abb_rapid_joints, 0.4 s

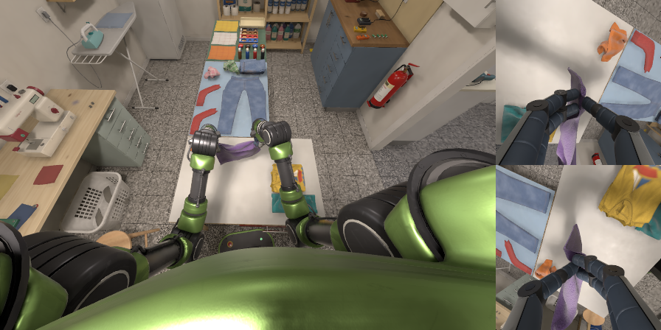R joints -11 1 126 5 -74 172, 534 -121 1163, 24 5 -97, -91 -33 -24, 0, tips 0 -9 143, 12 0 146, -12 3 145. L joints -23 4 124 -20 -77 -156, 534 72 1166, 24 -5 -97, 97 7 24, 2, tips 0 12 145, 12 -7 147, -12 -5 146. Torso joints 817. Base. Head -9 63. Camera 96 -10 1803, 45 -7 -89, -15 -99 0
T_ROB_R: MoveAbsJ [-11.3,1.1,126.4,5.4,-73.7,172.3], vmax, fine, tool0;
T_ROB_R: g_MoveTo 0.0;
T_ROB_R: Set_thumb [0.0,-9.2,143.3];
T_ROB_R: Set_index [11.5,-0.1,146.3];
T_ROB_R: Set_middle [-11.5,3.0,145.5];
T_ROB_L: MoveAbsJ [-23.5,3.8,123.6,-19.7,-76.6,-156.1], vmax, fine, tool0;
T_ROB_L: g_MoveTo 1.5;
T_ROB_L: Set_thumb [0.0,12.4,145.2];
T_ROB_L: Set_index [11.5,-7.2,147.4];
T_ROB_L: Set_middle [-11.5,-5.3,146.4];
Set_torso [817.3];
Set_base [0.0,0.0,0.0];
Set_head [-8.7,63.0];

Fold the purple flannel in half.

T_ROB_R: MoveAbsJ [-11.3,1.2,126.4,5.4,-73.7,172.3], vmax, fine, tool0;
T_ROB_R: Set_thumb [0.0,13.4,130.2];
T_ROB_R: Set_index [11.5,-20.0,134.3];
T_ROB_R: Set_middle [-11.5,-14.9,135.2];
T_ROB_L: MoveAbsJ [-23.5,3.8,123.7,-19.7,-76.6,-156.2], vmax, fine, tool0;
T_ROB_L: g_MoveTo 0.0;
T_ROB_L: Set_thumb [0.0,-15.1,128.9];
T_ROB_L: Set_index [11.5,16.0,134.1];
T_ROB_L: Set_middle [-11.5,15.6,134.7];
Set_base [0.1,0.2,0.0];
